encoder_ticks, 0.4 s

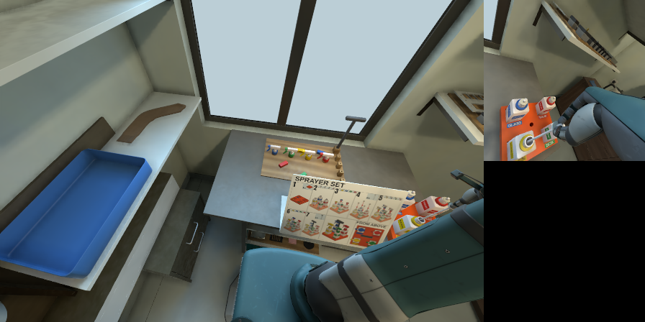R joints 56 21 107 15 0, 392 -465 301, 0 0 -100, 56 -83 0, 0, tips 15 35 124, 16 57 125, 7 44 63. Torso joints 671. Base. Camera 14 187 855, 60 11 -79, 19 -98 0
2685,2285,3268,2219,2048,0,15,35,124,16,57,125,7,44,63,671,0,0,2048

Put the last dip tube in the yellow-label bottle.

2682,2366,3312,2083,2029,0,16,43,121,18,48,121,7,44,63,671,0,0,2048
